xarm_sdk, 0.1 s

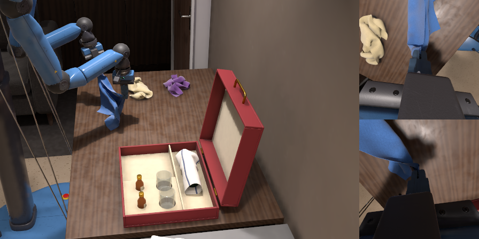R 438 47 143, 3 4 -100, 99 -15 3, 1. L 317 210 204, 21 -7 -97, -93 -33 -18, 2. Base. Camera 432 -1816 1172, 12 84 -53, 99 -13 1
right.set_servo_cartesian([438.2, 46.6, 143.4, 178.4, -2.6, 81.7])
right.set_gripper_position(13)
left.set_servo_cartesian([317.3, 209.8, 204.5, -169.8, -8.0, -71.9])
left.set_gripper_position(15)
base.move(0.0, 0.0, 0.0)

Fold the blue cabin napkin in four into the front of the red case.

right.set_servo_cartesian([441.5, 34.3, 159.1, 176.5, -3.5, 82.8])
right.set_gripper_position(0)
left.set_servo_cartesian([326.8, 202.5, 215.2, -170.8, -10.7, -63.2])
left.set_gripper_position(0)
base.move(0.1, -0.1, 0.0)
